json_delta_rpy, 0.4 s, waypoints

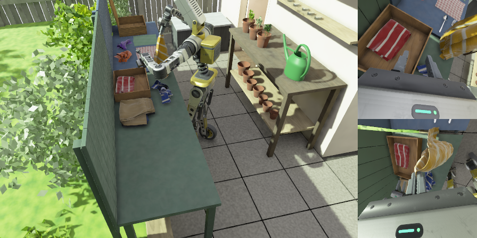R 406 -43 1218, 30 33 -89, -49 -75 -44, 2. L 424 250 1057, 54 -45 -71, -59 -80 6, 45. Base. Camera -727 1748 2112, 36 -65 -66, -89 -46 -3

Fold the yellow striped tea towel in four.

{"right": {"position": {"x": 13.5, "y": -4.3, "z": 60.0}, "rotation": {"roll": -0.2, "pitch": 0.0, "yaw": -0.2}, "grip": 0.00}, "left": {"position": {"x": 0.0, "y": 0.0, "z": -0.3}, "rotation": {"roll": 0.0, "pitch": 0.0, "yaw": 0.1}}, "base": {"forward": 0.1, "left": 0.0, "turn_left": 0.0}}
